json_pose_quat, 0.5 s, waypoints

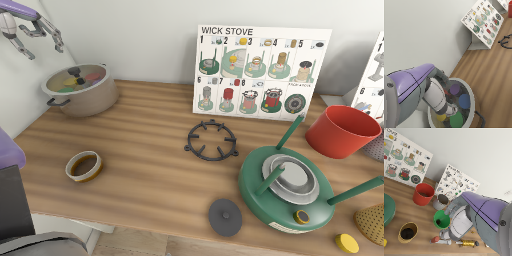R 453 -339 1153, 0 0 -100, 100 10 0, 40, tips 15 19 125, 24 74 125, 7 74 125, -10 40 66. L 316 643 1097, 0 0 -100, -99 11 0, 54, tips 15 -12 124, 23 -81 126, 6 -82 126, -10 -40 66. Base. Head 33 48. Camera 165 43 1269, 56 36 -74, 54 -84 0
{"right": {"position": [0.453, -0.339, 1.153], "rotation": [0.001, 0.672, 0.740, 0.000], "gripper": 0.040, "thumb": [0.015, 0.019, 0.125], "index": [0.024, 0.074, 0.125], "middle": [0.007, 0.074, 0.125], "ring": [-0.010, 0.040, 0.066]}, "left": {"position": [0.316, 0.643, 1.097], "rotation": [0.001, 0.666, -0.746, 0.000], "gripper": 0.054, "thumb": [0.015, -0.012, 0.124], "index": [0.023, -0.081, 0.126], "middle": [0.006, -0.082, 0.126], "ring": [-0.010, -0.040, 0.066]}, "base": [0.000, 0.000, 0.000], "head": [0.574, 0.838]}

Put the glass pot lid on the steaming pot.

{"done": true}
